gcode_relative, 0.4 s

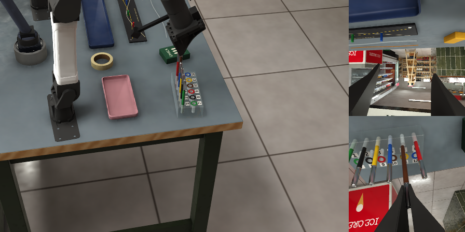R 411 -277 153, 42 -1 -91, 5 100 1, 7. L 284 317 102, 82 -22 -53, 36 92 17, 75. Camera 21 -1374 1025, 24 68 -70, 96 -29 5

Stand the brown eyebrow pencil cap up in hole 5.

T1 G91 G1 X-1.3 Y1.1 Z-6.8 A0.0 B-0.2 C0.1 S0.0
